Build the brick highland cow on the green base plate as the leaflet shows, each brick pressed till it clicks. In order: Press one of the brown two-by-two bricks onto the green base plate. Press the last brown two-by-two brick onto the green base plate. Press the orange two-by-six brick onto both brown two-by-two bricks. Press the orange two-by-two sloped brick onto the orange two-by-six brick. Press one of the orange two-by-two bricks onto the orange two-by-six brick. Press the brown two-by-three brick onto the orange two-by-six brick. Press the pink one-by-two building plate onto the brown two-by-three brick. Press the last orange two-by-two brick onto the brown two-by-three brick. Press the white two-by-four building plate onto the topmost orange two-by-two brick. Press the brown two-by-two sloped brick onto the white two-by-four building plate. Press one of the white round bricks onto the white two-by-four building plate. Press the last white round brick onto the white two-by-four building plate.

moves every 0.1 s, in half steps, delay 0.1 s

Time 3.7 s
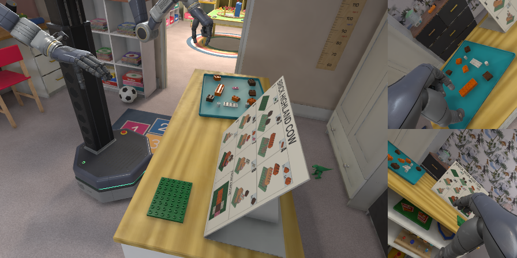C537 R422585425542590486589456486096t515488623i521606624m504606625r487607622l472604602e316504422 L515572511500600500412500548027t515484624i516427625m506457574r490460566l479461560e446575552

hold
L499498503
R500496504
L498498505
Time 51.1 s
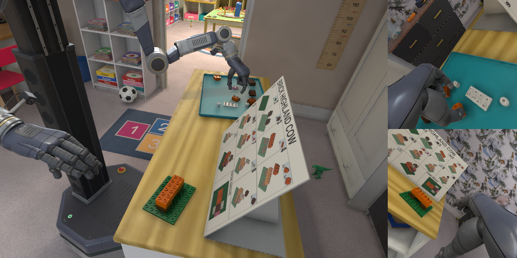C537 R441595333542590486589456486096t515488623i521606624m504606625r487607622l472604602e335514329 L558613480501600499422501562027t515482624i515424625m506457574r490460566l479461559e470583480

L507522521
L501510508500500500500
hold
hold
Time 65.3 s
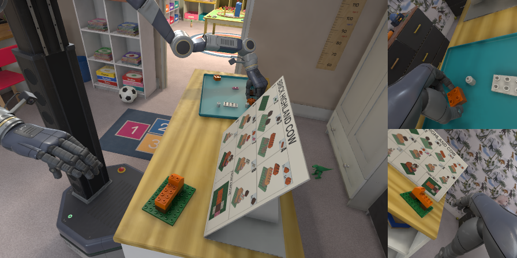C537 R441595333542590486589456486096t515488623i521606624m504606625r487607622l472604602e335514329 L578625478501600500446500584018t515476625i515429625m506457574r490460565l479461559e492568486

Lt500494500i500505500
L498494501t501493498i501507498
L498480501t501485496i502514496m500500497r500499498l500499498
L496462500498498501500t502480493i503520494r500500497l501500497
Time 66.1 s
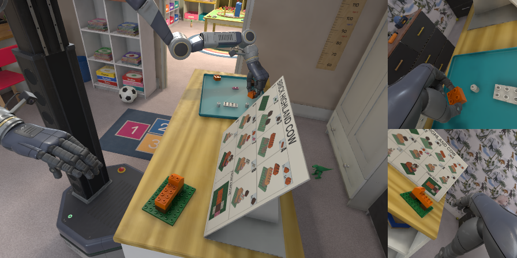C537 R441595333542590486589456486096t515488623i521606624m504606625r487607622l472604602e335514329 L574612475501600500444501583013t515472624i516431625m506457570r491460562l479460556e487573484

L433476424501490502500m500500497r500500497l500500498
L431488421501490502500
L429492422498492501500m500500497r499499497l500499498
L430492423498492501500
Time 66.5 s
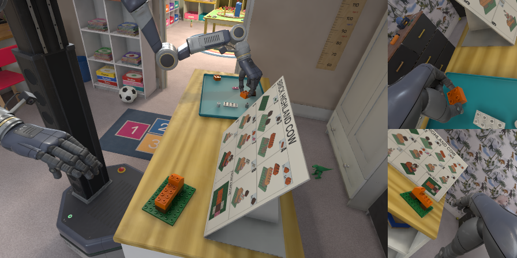C537 R441595333542590486589456486096t515488623i521606624m504606625r487607622l472604602e335514329 L560608458500600500438500579013t515472624i516431625m506456567r491460559l479460553e472583477

L432492423500492500500
L432492423500490500500m500499498r500499499l500499499
L430494423498490501500
L430494423498492501500
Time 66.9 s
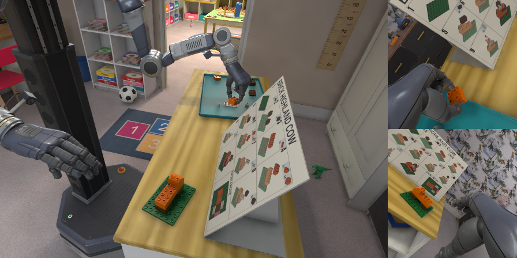C537 R441595333542590486589456486096t515488623i521606624m504606625r487607622l472604602e335514329 L544606440501600500433500574013t515472624i516431625m506456564r490459557l478459552e459587472

L434492422500492500500m500499499r500499499l500499499
L436492421500490500500
L438494418499490503500
L443492413499492503500
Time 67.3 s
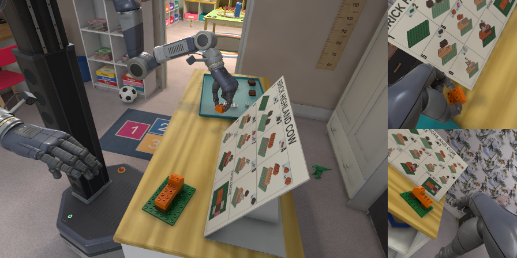C537 R441595333542590486589456486096t515488623i521606624m504606625r487607622l472604602e335514329 L530605422500600500427500569014t515472624i516431625m506455563r490458556l478458551e450589471

L449492411500492500500
L452492409500490500500
L454492409498490501500
L456492408498490501500
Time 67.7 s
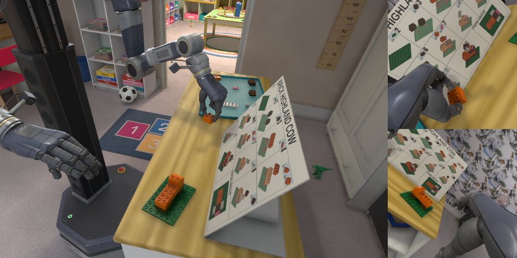C537 R441595333542590486589456486096t515488623i521606624m504606625r487607622l472604602e335514329 L518603402500600501423500564014t515472624i516431625m506455563r490458556l478458551e453588469

L458494407498490501500e546490469
L458492407498490501500
L459492409500490500500
L458492407500492500500
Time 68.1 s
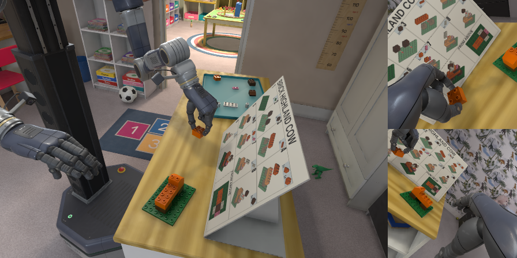C537 R441595333542590486589456486096t515488623i521606624m504606625r487607622l472604602e335514329 L509602381500600500418500558014t515472624i516431625m506455563r490458556l478458551e463585460

L458492407498492501500
L458492407498490501500
L459494409500490500500
L459498411499490498500
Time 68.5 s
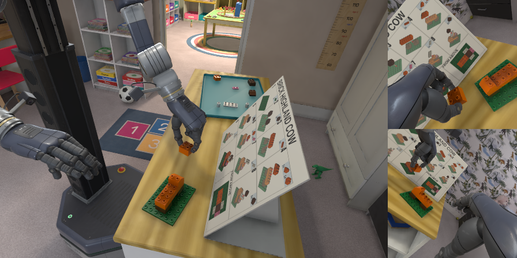C537 R441595333542590486589456486096t515488623i521606624m504606625r487607622l472604602e335514329 L500600359500600500414499552014t515472624i516431625m506455563r490458556l478458551e469578443

L463508420497492499500
L470520435498494501500
L482530462t503481494r500499500
L491534484498498501500
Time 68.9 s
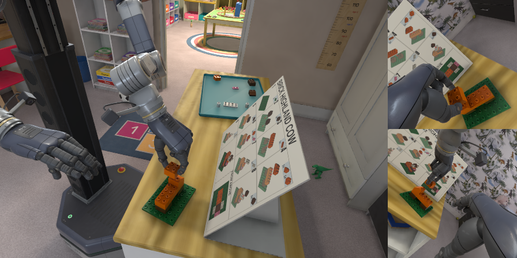C537 R441595333542590486589456486096t515488623i521606624m504606625r487607622l472604602e335514329 L493604343500600501412500547014t515472624i516432625m506455563r490458556l478458551e468572432

L497522497
hold
hold
hold
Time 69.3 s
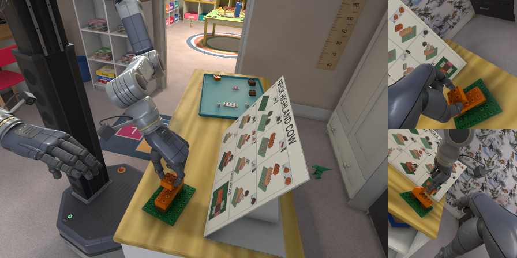C537 R441595333542590486589456486096t515488623i521606624m504606625r487607622l472604602e335514329 L492608341500600500411500546014t516472624i516432625m506455563r490457556l478458551e467572432

hold
hold
L500498504
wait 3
L500512504502500495500
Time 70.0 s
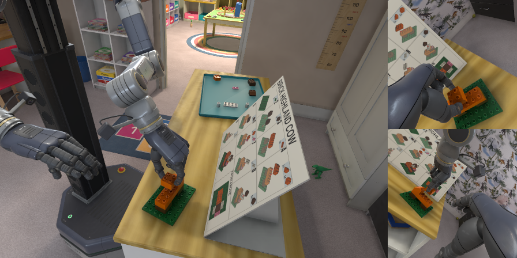C537 R441595333542590486589456486096t515488623i521606624m504606625r487607622l472604602e335514329 L492608342500600500411500546014t516472624i516432625m506455563r490457556l478458551e467573432

L499524507503500492500
L498524505
L499516503
L499508503
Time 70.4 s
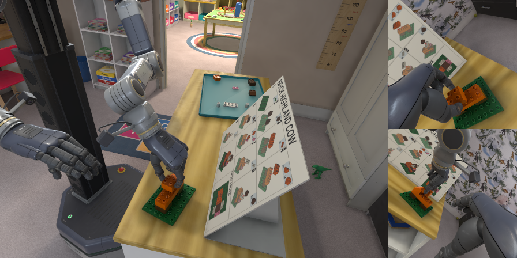C537 R441595333542590486589456486096t515488623i521606624m504606625r487607622l472604602e335514329 L492612342503600501411502546014t516472624i516432625m506455563r490457556l478458551e467573432

hold
hold
hold
L500500504
L501504506
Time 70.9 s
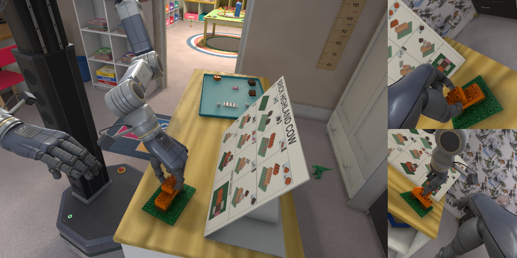C537 R441595333542590486589456486096t515488623i521606624m504606625r487607622l472604602e335514329 L492613342503600501411502546014t516472624i516432625m506455563r490457556l478458551e466574433

L500504504497502499500
L499502503
L499502503500500500500
L499504503
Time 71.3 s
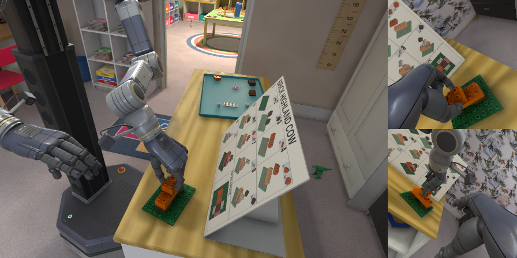C537 R441595333542590486589456486096t515488623i521606624m504606625r487607622l472604602e335514329 L492614343503600501412503547014t516472624i516432625m506455563r490457556l478458551e466574434

hold
hold
L499508503t502477493i502524492
L499514503t503470489i504531488
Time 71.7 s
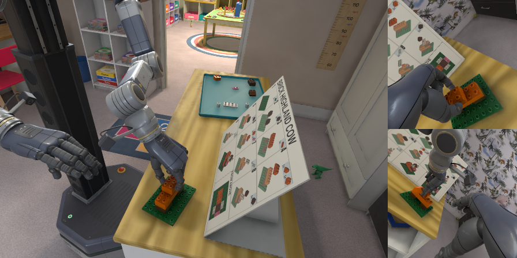C537 R441595333542590486589456486096t515488623i521606624m504606625r487607622l472604602e335514329 L492615342503600501412503547014t516472624i516432625m506455563r490457556l478458551e466574434

L500518504t504469488
L500522504i506531488
L500524504
L500528504
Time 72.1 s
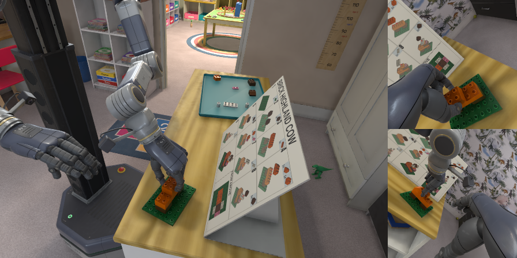C537 R441594333542590486589456486096t515488623i521606624m504606625r487607622l472604602e335514329 L492616342504600500412503547013t515472624i514432625m506455563r490457556l478458551e466574434

Lt504468488
hold
hold
L501518506t502483495i503516495
L501510506t501500500i500501500
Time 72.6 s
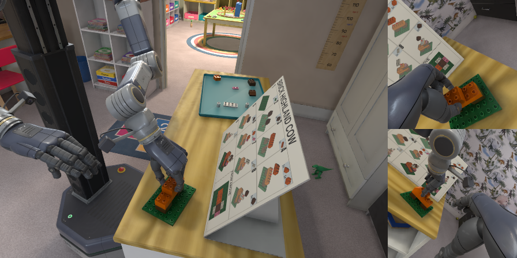C537 R441595333542590486589456486096t515488623i521606624m504606625r487607622l472604602e335514329 L492616342504600500412503547013t515472624i515432625m506455563r490457556l478458551e466574434

L501506506t500502500i500499500
L500502504t500503500i500498500
L500500504t500503500i500497500
Lt500508500i500493500m500501503r500501502l500501501
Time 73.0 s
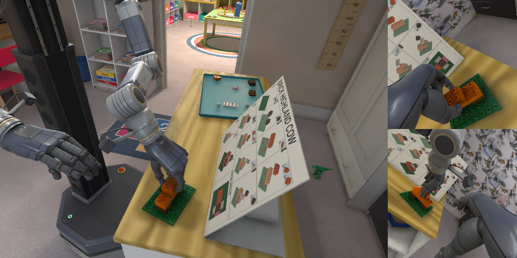C537 R441595333542590486589456486096t515488623i521606624m504606625r487607622l472604602e335514329 L492616342503600501412502547018t515475624i514429625m506455563r490457556l478458551e466574434

Lt500508500m500501506r500503503l501502505
Lt500506500i500497500r500502506l500502503
L499494503t500502500m500500506l501502506
L499476503m500500506r500500503
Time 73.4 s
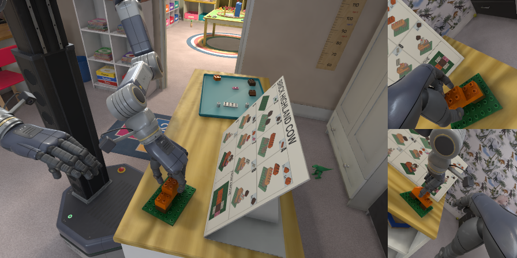C537 R441595333542590486589456486096t515488623i521606624m504606625r487607622l472604602e335514329 L492615343503600501412503547027t515482624i514424625m506456569r490460561l478460555e466574434

L503454507m500501505r500500502l501501504
L512440528500498500500r500500502
L524440551500496500500e517508525
L537460576500494500500r500500502l500500501
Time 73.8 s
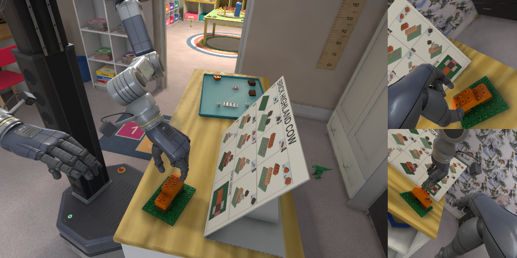C537 R441595333542590486589456486096t515488623i521606624m504606625r487607622l472604602e335514329 L495604348503600501411503545027t515482624i514424625m506457574r490460564l479461559e468575436

L545484594500492500500r500500502
L547498599500492500500
L547504599501492502500
L549506599501492502500
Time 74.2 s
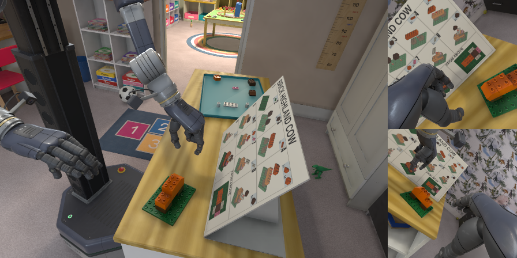C537 R441595333542590486589456486096t515488623i521606624m504606625r487607622l472604602e335514329 L505602369503600500408502540027t515482624i514424625m506457574r490460566l479461560e466582451

L549504599500492500500
L548504597500492500500
L548506597500492500500
L547506599500492500500
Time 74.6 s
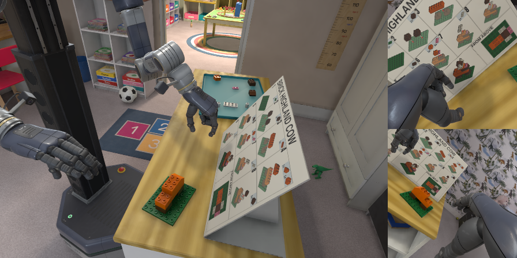C537 R441595333542590486589456486096t515488623i521606624m504606625r487607622l472604602e335514329 L516604390502600500406502534027t515482624i514424625m506457574r490460566l479461560e459587463

L547504599500492500500
L547504599502492499500
L549506599502492499500
L548506597500490500500
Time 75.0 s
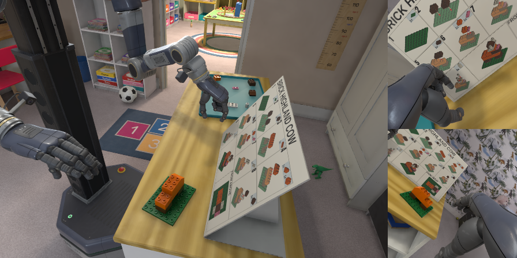C537 R441595333542590486589456486096t515488623i521606624m504606625r487607622l472604602e335514329 L527605412502600501404502529027t515482624i514424625m506457574r490460566l479461560e452589470

L546504598500490500500
L547506599500492500500
L549504599500492500500
L549504599500492500500
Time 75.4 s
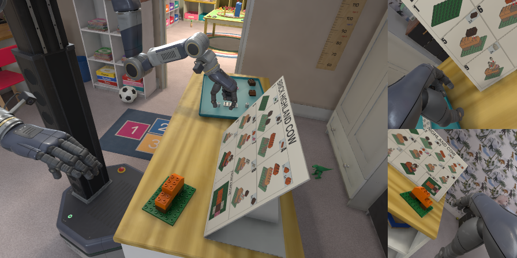C537 R441595333542590486589456486096t515488623i521606624m504606625r487607622l472604602e335514329 L538606434502600500402501522027t515482624i514424625m506457574r490460566l479461560e449589471

L547506599500492500500
L547506599500492500500
L546504598500492500500
L546504598500492500500
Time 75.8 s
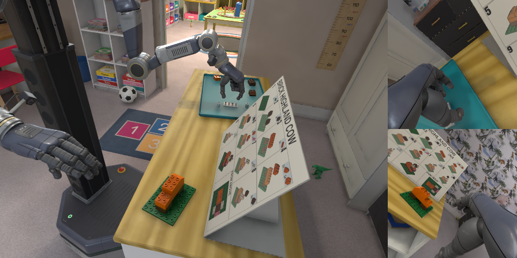C537 R441595333542590486589456486096t515488623i521606624m504606625r487607622l472604602e335514329 L549607455501600500401501516027t515482624i514424625m506457574r490460566l479461560e453589472

L549504599500492500500
L549504599500492500500e541490519
L546504598500492500500
L546504598500492500500
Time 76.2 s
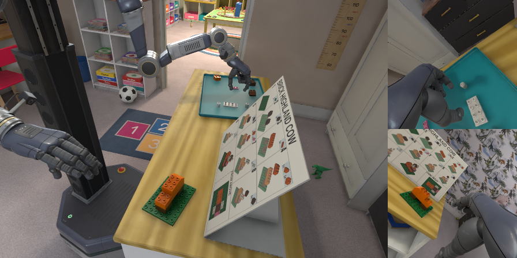C537 R441595333542590486589456486096t515488623i521606624m504606625r487607622l472604602e335514329 L560609477500600500401500510027t515482624i514424625m506457574r490460566l479461560e463586475

L546504598499492498500
L546504598501490497500
L546504598502490499500
L547504599500492500500
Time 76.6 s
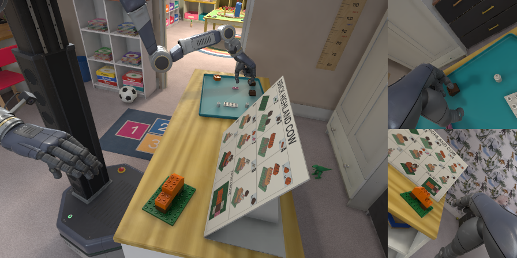C537 R441595333542590486589456486096t515488623i521606624m504606625r487607622l472604602e335514329 L570610499500600500400500504027t515482624i514424625m506457574r490460566l479461560e474582481

L546504598500492500500
L548504597500492500500
L547504595502492499500
L542508587501492497500
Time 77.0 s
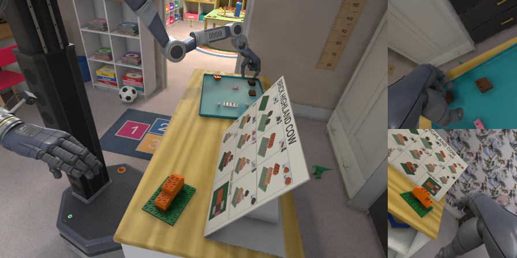C537 R441595333542590486589456486096t515488623i521606624m504606625r487607622l472604602e335514329 L581611520500600500400500498027t515482624i514424625m506457574r490460566l479461560e487572490

L534514575501494497500
L523522553500496500500
L513524531500496500500
L506516513
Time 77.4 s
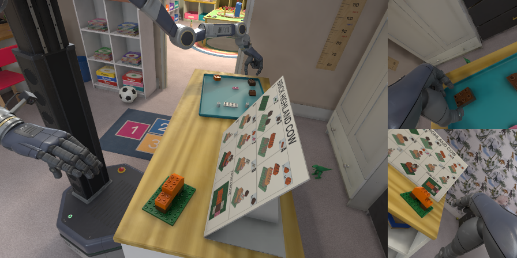C537 R441595333542590486589456486096t515488623i521606624m504606625r487607622l472604602e335514329 L587616533500600499400499494027t515482624i514424625m506457574r490460566l479461560e494562497

hold
hold
hold
hold
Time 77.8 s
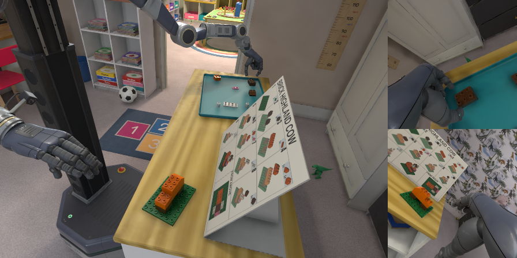C537 R441595333542590486589456486096t515488623i521606624m504606625r487607622l472604602e335514329 L587616533500600499400500494027t515482624i514424625m506457574r490460566l479461560e494562498

hold
L499500498
hold
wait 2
L498510501502500499500
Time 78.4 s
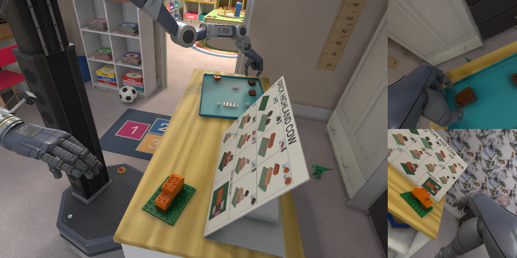C537 R441595333542590486589456486096t515488623i521606624m504606625r487607622l472604602e335514329 L588617533500600499400500494027t515482624i514424625m506457574r490460566l479461560e494562497

L496522502
L496530502
L499530503t500496500i500504500
L500524500i500505500
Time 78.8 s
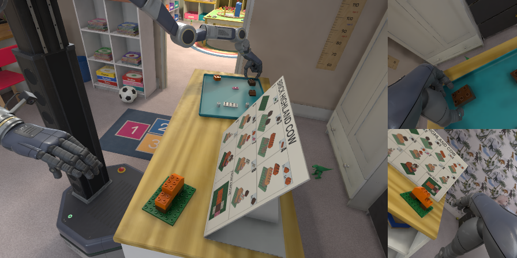C537 R441595333542590486589456486096t515488623i521606624m504606625r487607622l472604602e335514329 L588622533500600500400500494027t515482624i514424625m506457574r490460566l479461560e494561498

L498516501t500496500
Lt500496500i500505500
L498500501i500505500
Lt500497500
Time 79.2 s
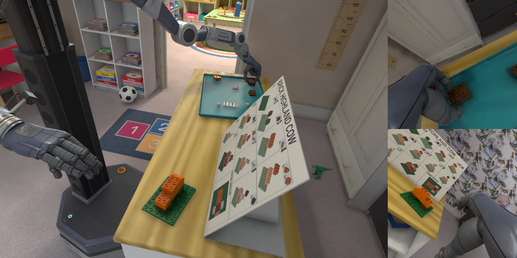C537 R441595333542590486589456486096t515488623i521606624m504606625r487607622l472604602e335514329 L588625533500600500400500494019t515477624i515429625m506457574r490460566l479461560e494561498

Lt500497500i500505500
L497494499t500499500i501500500
L497478499t500494499i501507499l500500499
L497458497t501486497i502514496m500500497r500500497l500500498
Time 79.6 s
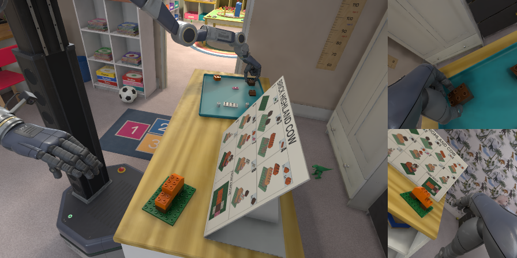C537 R441595333542590486589456486096t515488623i521606624m504606625r487607622l472604602e335514329 L587625533500600500400500494017t515476624i515431626m506457574r490460566l479461560e494562498

L491440484t502481495i503520494l501500497
L481434467500502500500t502481495m500500497
L468444440500506500500t502480494i503519494m500500497r500500497l501499497
L457462416500508500500m500500497
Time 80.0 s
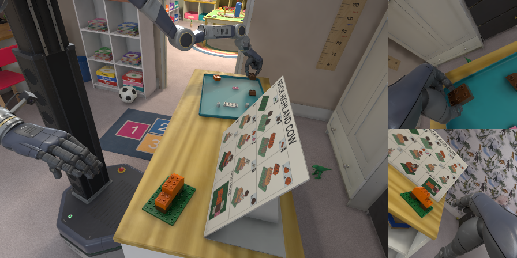C537 R441595333542590486589456486096t515488623i521606624m504606625r487607622l472604602e335514329 L585612528501600501400501495014t515475624i516434625m507457571r490460563l479461557e489569493

L451480406500508500500m500500497r500500497l500500498
L449490402498510501500m500500497r500500497l500500498
L448496400499510503500
L448496400499510503500m500500497r499499497l500499498
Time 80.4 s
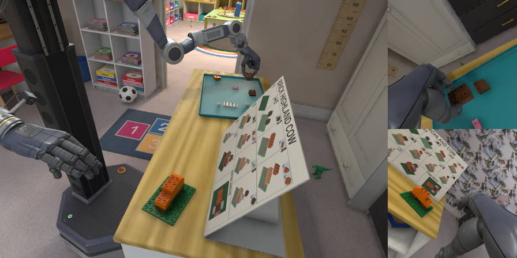C537 R441595333542590486589456486096t515488623i521606624m504606625r487607622l472604602e335514329 L575608507501600501400501501014t515474624i516433625m507457567r491460559l479461554e477579483

L451496401498510501500
L451496401498508501500
L449496402498508501500m500499498r500499499l500499499
L450494404500510500500
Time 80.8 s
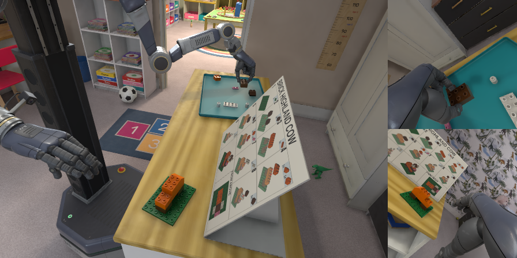C537 R441595333542590486589456486096t515488623i521606624m504606625r487607622l472604602e335514329 L564607485501600500400501508014t515474624i516433625m507457564r490459557l479460552e466585476

L452494403500510500500
L452496403498508501500t503481495m500499499r500499499l500499499
L450496404499508503500
L450494404499510503500
